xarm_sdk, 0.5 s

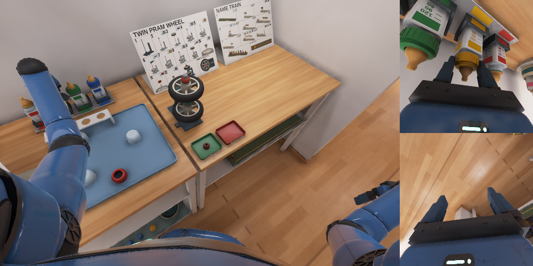R 366 -642 710, 0 0 -100, 0 100 0, 94. L 599 726 902, 27 51 -82, -88 47 -1, 53. Base. Head 7 55. Camera 102 9 1448, 57 7 -82, 12 -99 0
right.set_servo_cartesian([366.4, -642.2, 710.4, 180.0, 0.0, 180.0])
right.set_gripper_position(850)
left.set_servo_cartesian([599.5, 725.6, 902.4, -179.6, 35.2, -117.9])
left.set_gripper_position(477)
base.move(0.0, 0.0, 0.0)
head.move(7.1, 54.9)

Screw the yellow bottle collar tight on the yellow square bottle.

right.set_servo_cartesian([366.6, -642.1, 710.4, 180.0, 0.0, 180.0])
left.set_servo_cartesian([600.1, 727.0, 901.0, -179.9, 34.7, -149.0])
left.set_gripper_position(411)
